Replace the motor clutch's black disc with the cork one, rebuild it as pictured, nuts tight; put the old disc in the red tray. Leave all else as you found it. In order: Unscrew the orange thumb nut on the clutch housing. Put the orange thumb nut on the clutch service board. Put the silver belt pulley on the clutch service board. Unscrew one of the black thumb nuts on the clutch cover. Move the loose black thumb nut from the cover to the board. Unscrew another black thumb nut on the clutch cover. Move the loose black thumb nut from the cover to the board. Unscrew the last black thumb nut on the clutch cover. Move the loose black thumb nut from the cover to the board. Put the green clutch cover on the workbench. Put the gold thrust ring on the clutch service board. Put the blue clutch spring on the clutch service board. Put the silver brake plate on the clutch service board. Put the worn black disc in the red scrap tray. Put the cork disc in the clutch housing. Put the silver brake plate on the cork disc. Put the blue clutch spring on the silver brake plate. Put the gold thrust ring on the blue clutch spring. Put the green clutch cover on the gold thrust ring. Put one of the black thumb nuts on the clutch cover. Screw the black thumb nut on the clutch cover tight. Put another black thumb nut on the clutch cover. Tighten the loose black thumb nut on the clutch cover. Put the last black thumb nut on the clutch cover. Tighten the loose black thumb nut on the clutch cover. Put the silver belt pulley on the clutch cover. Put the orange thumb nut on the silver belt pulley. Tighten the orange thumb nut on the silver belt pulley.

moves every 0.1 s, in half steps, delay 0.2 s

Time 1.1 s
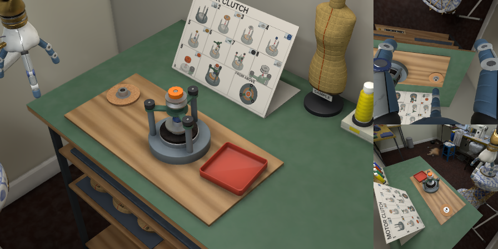C541 R394702531500600500463500593142t500418647i571541647m429541647e336620477

hold
B502497503
B508490509
B515481518
B522473528
B529466536
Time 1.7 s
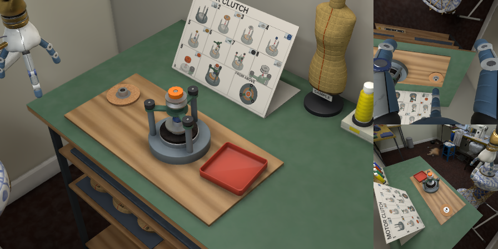C541 R397702530500600500461500592142t500418647i571541647m429541647e341620474

B535459542
B538455545
B540452548
B541452550
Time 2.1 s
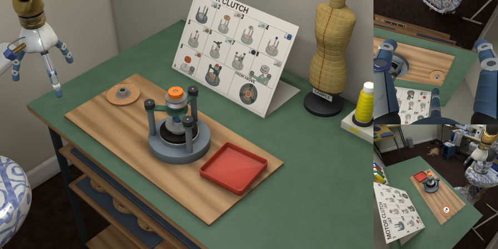C541 R411702529500600500448500585142t500418647i571541647m429541647e360620467

B541453549
B538456546
B534460541
B528466534
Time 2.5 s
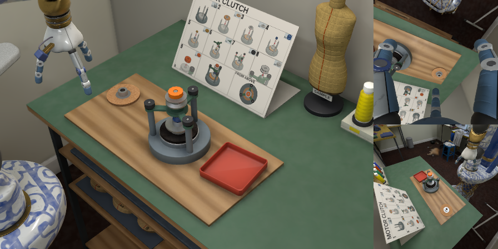C541 R424702529500600500437500578142t500418647i571541647m429541647e385620461

B522473527
B515481519
B508490510
hold
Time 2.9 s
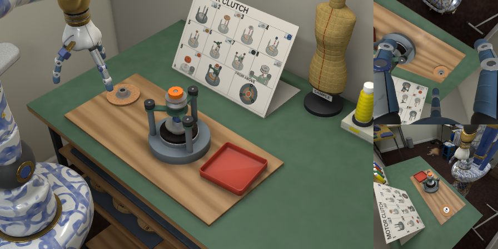C541 R432702531500600500431500572142t500418647i571541647m429541647e399620459

hold
hold
hold
hold
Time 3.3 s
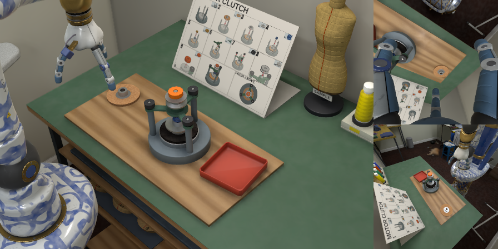C541 R433702531500600500430500572142t500418647i571541647m429541647e400620459

R500498500
Re498512498
Re496524496
Re497530494
Re498534496
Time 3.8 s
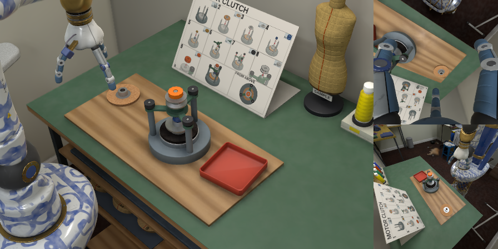C541 R433702531500600500430500572142t500418647i571541647m429541647e400622458

R500498500e498536496
Re498538496
Re498538498
R500500500e498536498
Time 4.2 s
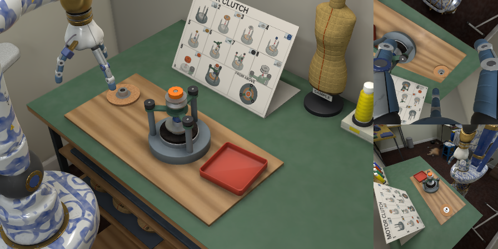C541 R433701531500600500430500572142t500418647i571541647m429541647e399630457

Re500530500
R500500500e500524500
R500502500e500518500
hold
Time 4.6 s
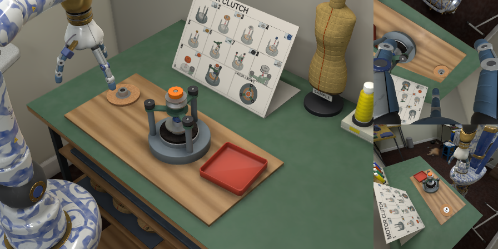C541 R433701531500600500430500572142t500418647i571541647m429541647e399637457

hold
hold
hold
R512502501500520500500t500503500i498499500m502499500
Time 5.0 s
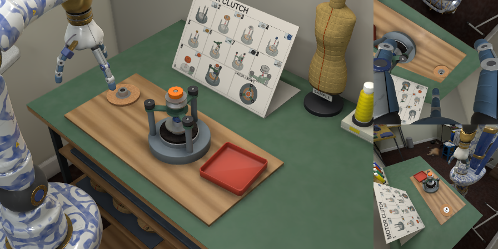C541 R433702531500600500430500572142t500418647i571541647m429541647e399638457

R524504500500542500500t500508500i493496500m507496500
R528504501500552500500t500512500i490494500m510494500
R528504503500554500500t500511500i491495500m509495500
R530506503500558500500t500508500i491495500m509495500
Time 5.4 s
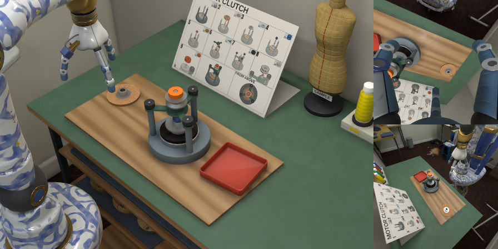C541 R437702531500600500451500587132t500426647i564537647m436537647e400638458

R530506501500564500500t500506500i491495500m509495500
R530504501500568500500t500505500i491495500m509495500
R530504501500570500500t500505500i491495500m509495500
R530504501500572500500t500506500i491495500m509495500
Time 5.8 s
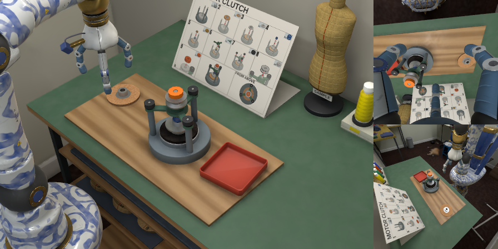C541 R443703531500600500498500600109t500436647i553531647m447531647e403638461

R528504501500574500500t500507500i491494500m509494500
R530506503500578498500t500508500i491494500m510494500
R530504503500580498500t500508500i490494500m510494500
R528504501500582500500t500508500i490494500m510494500
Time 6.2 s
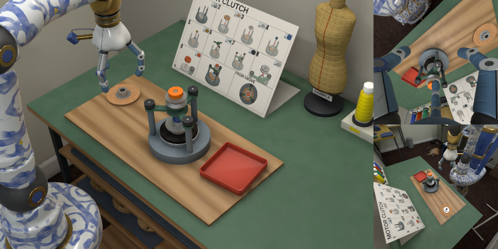C541 R450704531500600499553500585087t500444647i543524647m457524647e405639464

R528506501500582500500t500508500i489494500m511494500
R530504501502582500500t500510500i494497500m506497500
R530504501502584500500t500512499i495497499m505497499
R530504501500584500500t500512499i496498499m504498499
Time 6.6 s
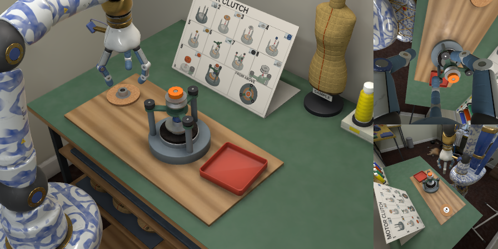C541 R457706532500600500596500529061t500456647i531518647m469518647e408639467

R530504501498584500500t500503499i494497498m506497498
R528506501500584500500t500512497i480489493m520489493
R528504501500582498500t500503500i500500501m500500501
R530504503500582498500t500503501i504502502m496502502
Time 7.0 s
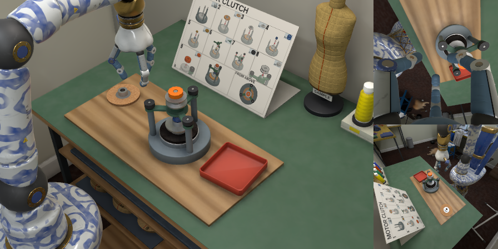C541 R463707532499600500596501473044t500465646i524514645m477514645e411640470

R530506503500580500500
R528504501500578500500
R528504501500578500500
R530504501500574500500
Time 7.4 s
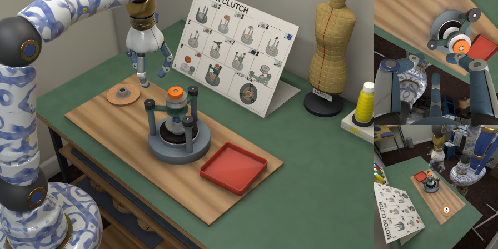C541 R470708532499600500557500418047t500468647i527516647m473516647e415641473

R530506501500570498500
R528506501500568498500
R528506501500566500500
R530508503500560500500
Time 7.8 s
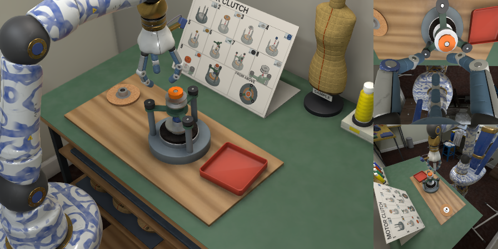C541 R476709532500600500512500401047t500468647i527516647m473516647e418643476

R528508503500556500500
R524510500500552500500
R520512500500546500500
R510508501500528498500
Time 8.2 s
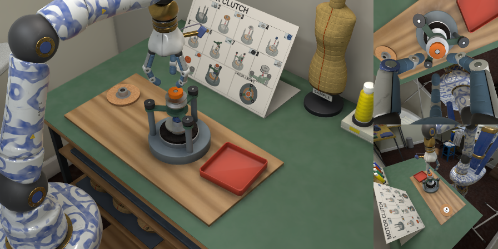C541 R482711533499600500468500405047t500468647i527516647m473516647e421644480

hold
hold
hold
R502510500500510500500
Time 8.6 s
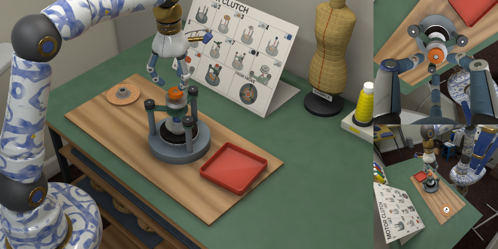C541 R484712533500600500457500410047t500468647i527516647m473516647e421645480

R502520498500520500500
R502530498500522500500
R500534500500520500500
R500528500500512500500
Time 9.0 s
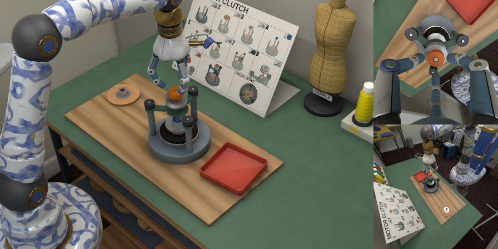C541 R484716533500600500446500416047t500468647i527516647m473516647e422645481

R500520500
R500510500
hold
hold
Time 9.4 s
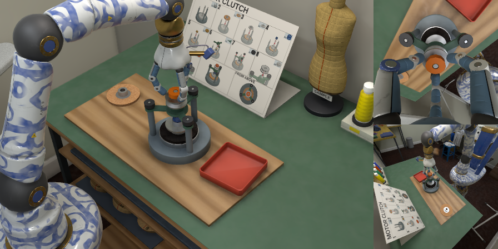C541 R484721533500600500442500419047t500468647i527516647m473516647e422645482

Rt500505500i496498500m504497500
hold
Rt500505500i496497500m505497500
Rt500505500i496497500m505498500
Rt500505500i496497500m501500500
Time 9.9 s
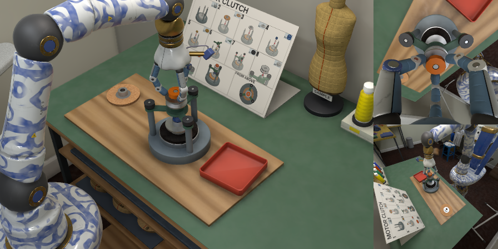C541 R484721533500600500442500418039t500472647i524514647m476513647e422645482

Rt500501499i498499499m502499499
Rt500505498i492496497m509495497
Rt500509496i488493494m514492494
hold
Rm512493495
Ri489494495
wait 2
R500500500500454500500
R500498500500408500500
R500498500500392500500
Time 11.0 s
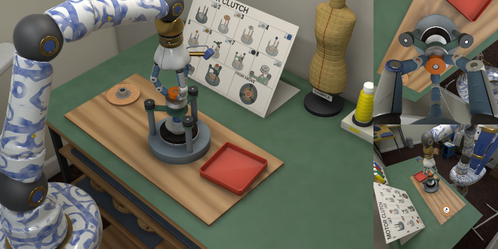C541 R484721533500600500454500411034t500475646i521514646m477511647e422645481

R500498500500392500500t500509497i491488495m516499494
R500498498500392500500t500511496i492483494m519502494
R502498500500390500500t500512495i493478493m520505493
R502498500500390500500i493477493
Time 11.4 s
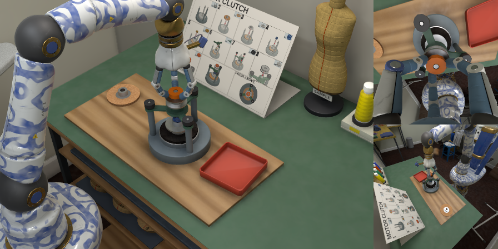C541 R483721533500600500533500406033t500476646i517520645m477504645e423645480

R504498502502390500500
R504498504502390500500m517502494
R503498506500390500500
R501498506500390500500
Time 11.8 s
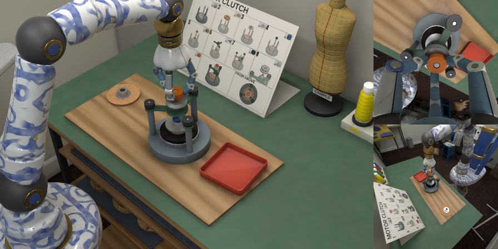C541 R484721532500600500592500462032t500476646i522515646m481509645e425645478

R501500506502392500500i488480491
R499500508502392500500
R497498508500390500500i488480491m515502494
R495498508500392500500
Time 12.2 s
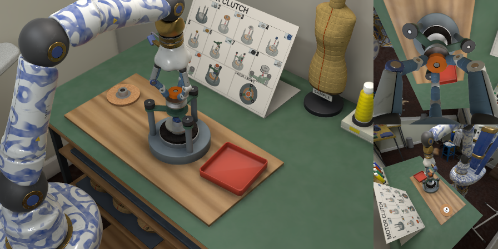C541 R484721532500600500594500533032t500476646i523515647m482510645e426645477

R493500505500392500500
R491500505500392500500m513501495
R492498503500390502500
R492498501500390502500
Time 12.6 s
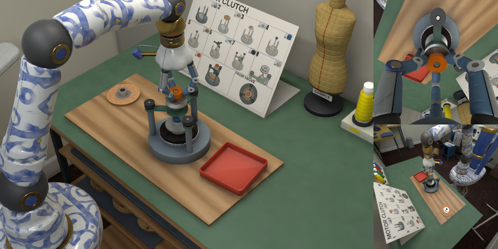C541 R485721532501600500539500592033t500476646i524514647m483511645e428645476

R490498501500392500500
R490498499500392500500
R490498497500390500500e509502487
R492498495500392500500i486481491m512501496
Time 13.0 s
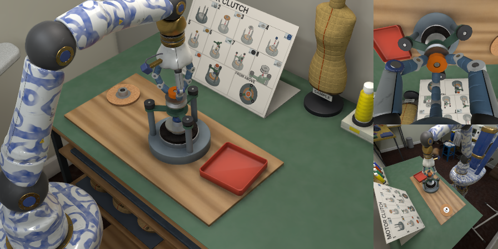C541 R485721533500600500458500591033t500476646i524514646m482511645e429646474

R493498493500392500500
R495500493498392500500
R497500492498392500500t500509496i487489494m508499497
R499498492500392500500t500503499i496495498m503500499
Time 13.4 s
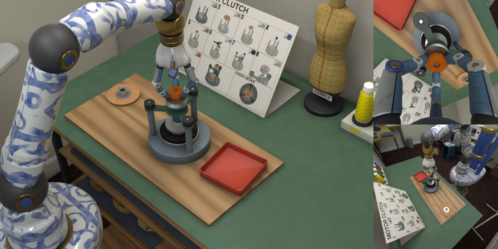C541 R484720534500600501405500530033t500475646i524514646m482511645e432646472

R501498492500400500500t500499500i501500500m500501500
R501500492500440500500t500499500i502499500m500502500
R503500494500490500500t500498500i503499500m500502500
R500500496500546500500t500498500i503501500m501502499
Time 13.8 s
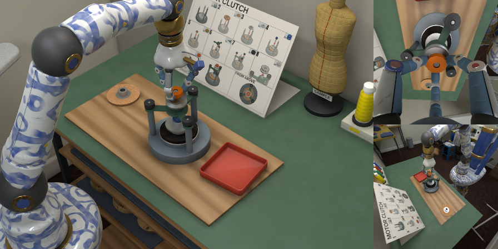C541 R484720533500600500411500455037t500474646i524515646m478511646e433647470

R500500498498588500500t500496500i504502500m500503499
R500500500498606500500t500497500i502501500m499502499
R500500500500608500500m499501499
R500500500500608500500
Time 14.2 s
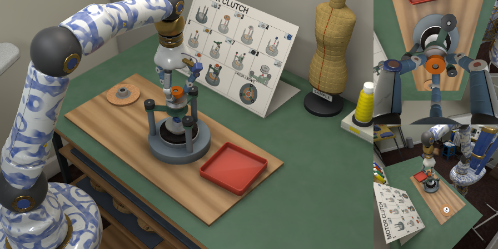C541 R484720533500600500400500508043t500470646i527516646m477515646e432646472

R500500500500608502500m498501500
R500500500500608502500m498500501
R500500500500608500500m497500501
R500500500500608500500t500499500
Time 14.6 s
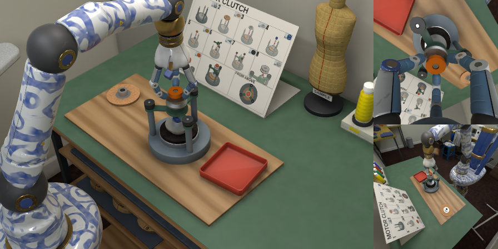C541 R484720533500600500431500572045t500469646i527516646m476516645e430646474

R500500500500606500500m498500500
R500500500500606500500
R500498500500608500500m498501500
R500500500500608502500
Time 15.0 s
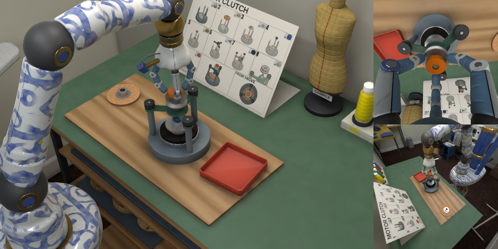C541 R484721533500600500516500599047t500469646i527516646m474515646e428645475

R500500500500608502500
R500500500500608500500
R500500500500608500500
R500500500500608500500
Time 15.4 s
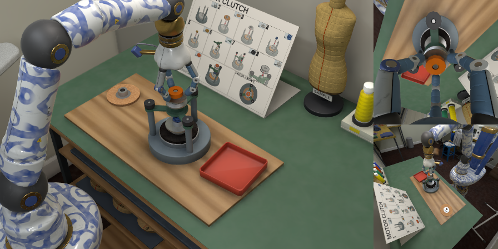C541 R484721533500600500578500563048t500469646i527516646m472516646e426645477

R500500500500608500500
R500498498500608500500
R500500498500608500500
R500500500500608500500
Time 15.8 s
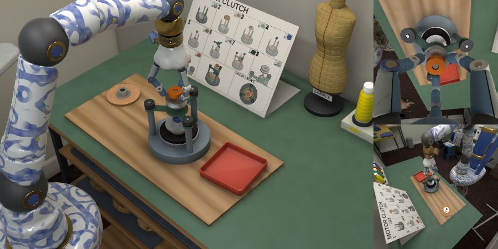C541 R484720533500600500597500474048t500469646i527516646m472516646e424645478

R500500500500606500500
R500500500500606500500
R500500500500608502500
R500500500500608500500
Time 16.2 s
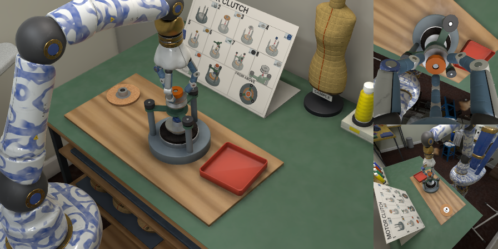C541 R484721533500600500556500417048t500469646i527516646m472516646e423645480

R500500500500608500500t500502500i498499500m501499500
R500498500500608500500t500504500i496497500m503498500e498500502
R500500500500600500500
R500500500500562500500t500504500i496497500m503498500
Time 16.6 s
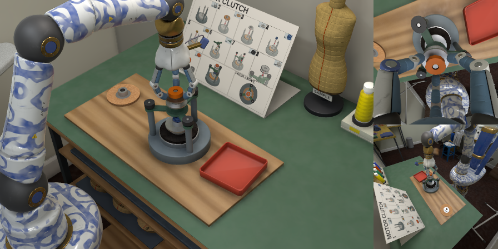C541 R484721533500600500476500403046t500470646i527516646m472516646e422645481

Rt500504500i496498500m503498500
R500500500500502500500t500504500i496498500m503498500
Rt500499500i500501500m503498501
Rm503498501
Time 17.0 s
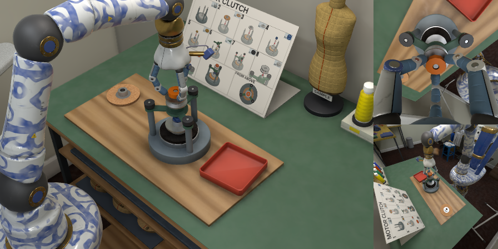C541 R484721533500600500442500419037t500474647i523513647m477513646e422645482

Rt500504499i495497498m503499499
R500500500500492500500t500509497i489493496m508496496
R500500500500454500500t500507498i491495497m506497497
R500498500500414500500t500507498i491495497m507496497
R500498500500396500500i490494496m508496497
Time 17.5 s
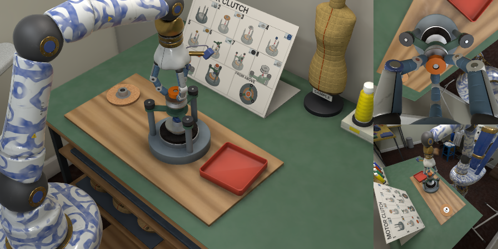C541 R484721533500600500448500414035t500475646i522513647m478512646e422645481

R500498500500392500500t500508497i489493495m509496496
R500498500500392500500t500509497i488492495m510495496
R500498500500390500500t500510496i487491494m512494495
R500498500500390500500
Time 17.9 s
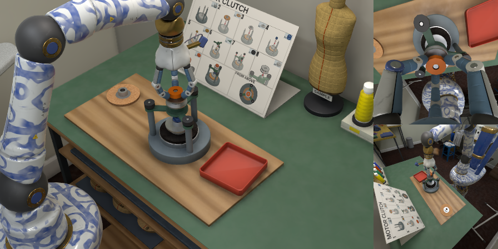C541 R484721533500600500534500406034t500475646i521513646m478512646e424645480

R500498498502392500500
R500498498502392500500
R500498500500392500500
R500498500500392500500
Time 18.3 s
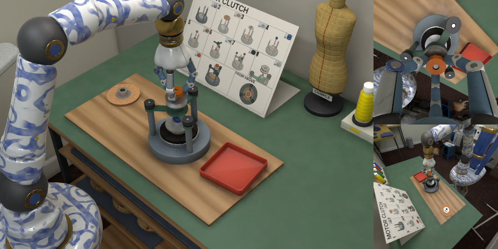C541 R484721533500600500588500453034t500475646i521513646m478512646e425645478

R500498500500392500500
R500498500500390500500
R500498500500392500500
R500498500500392500500
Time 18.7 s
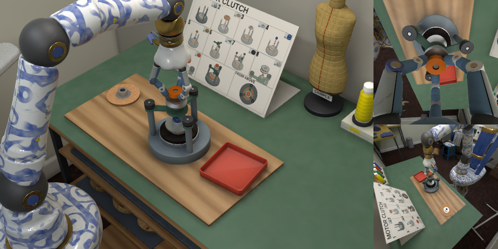C541 R484721533500600500594500533034t500475646i521513646m478512646e426645477

R500498500500392500500
R500498500502392500500
R500498500502392500500
R500498500500392500500
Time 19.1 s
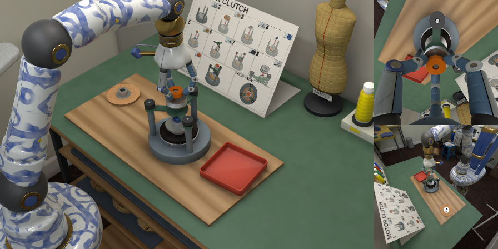C541 R484720533500600500539500592034t500475646i521513646m478512646e428645476

R500498500500392500500
R500498500500390500500
R500498500500390498500
R500498500500392498500
